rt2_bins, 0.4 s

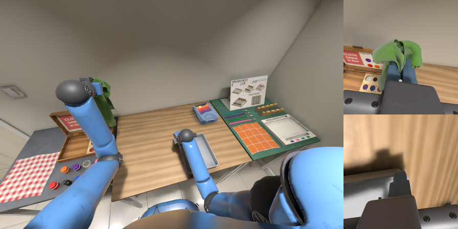R 504 -121 123, 40 12 -91, 87 26 42, 0. L 622 258 534, 86 17 -48, 11 -98 -15, 7. Base. Camera 107 -13 845, 67 -12 -74, -18 -98 0

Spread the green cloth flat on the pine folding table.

0 128 128 128 128 128 128 255 128 128 128 128 128 128 255 100 172 138
